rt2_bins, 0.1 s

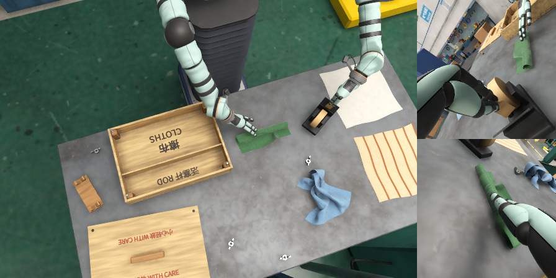R 551 -91 874, -26 9 -96, 73 67 -13, 25, tips 47 87 63, 22 121 81, 4 129 85. L 619 273 967, 15 -23 -96, -53 80 -28, 0, tips 13 -32 105, 18 -42 105, 4 -39 106. Base. Camera 958 -358 2091, -29 10 -95, 31 95 1

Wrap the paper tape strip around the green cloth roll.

0 128 128 128 128 128 128 177 128 128 128 128 128 128 128 128 128 128 127 131 130 129 128 255 128 128 128 128 128 128 128 128 128 128 128 128
